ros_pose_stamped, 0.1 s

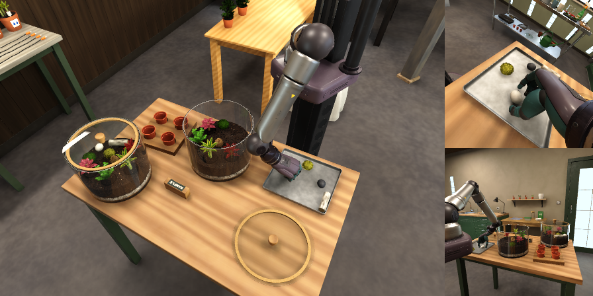R 359 268 20, -21 -15 -97, -58 82 0, 30, tips 15 16 124, 15 78 126, 6 43 74, -10 40 66, -21 40 60. Base. Camera 924 678 930, -36 -55 -75, -81 59 -4
pose: {position: {x: 0.3591, y: 0.2683, z: 0.0199}, orientation: {x: 0.300, y: -0.945, z: 0.040, w: 0.125}}
gripper: {position: 0.0295}
thumb: {thumb_x: 0.0149, thumb_y: 0.0160, thumb_z: 0.1244}
index: {index_x: 0.0150, index_y: 0.0777, index_z: 0.1258}
middle: {middle_x: 0.0062, middle_y: 0.0433, middle_z: 0.0740}
ring: {ring_x: -0.0096, ring_y: 0.0404, ring_z: 0.0661}
little: {little_x: -0.0210, little_y: 0.0395, little_z: 0.0596}
base: {forward: 0.0000, left: 0.0000, turn_left: 0.000}

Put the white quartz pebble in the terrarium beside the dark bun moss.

pose: {position: {x: 0.3594, y: 0.2685, z: 0.0201}, orientation: {x: 0.300, y: -0.945, z: 0.040, w: 0.125}}
gripper: {position: 0.0214}
thumb: {thumb_x: 0.0149, thumb_y: 0.0220, thumb_z: 0.1244}
index: {index_x: 0.0150, index_y: 0.0717, index_z: 0.1258}
middle: {middle_x: 0.0066, middle_y: 0.0431, middle_z: 0.0742}
ring: {ring_x: -0.0096, ring_y: 0.0404, ring_z: 0.0658}
little: {little_x: -0.0208, little_y: 0.0396, little_z: 0.0597}
base: {forward: -0.0001, left: -0.0001, turn_left: 0.000}
